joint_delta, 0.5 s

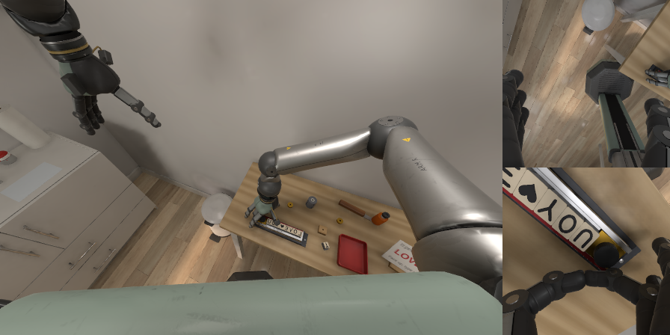R joints 82 21 -113 107 -68 -15 64, 409 -75 43, 0 -1 -100, -37 93 -1, 0, tips 0 -9 127, 23 77 146, 0 4 129, -23 77 145. L joints -26 142 42 104 -79 44 -131, 489 299 464, 0 0 -100, 0 -100 0, 126, tips 0 76 145, 23 -74 147, 0 -74 147, -23 -74 147. Torso joints 828. Base. Camera 131 -4 727, 61 -3 -79, -4 -100 0

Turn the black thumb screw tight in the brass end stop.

R479449508492488483545500t500510494i500500500m500483489r500500500 L499502501500500500502500 B500500500
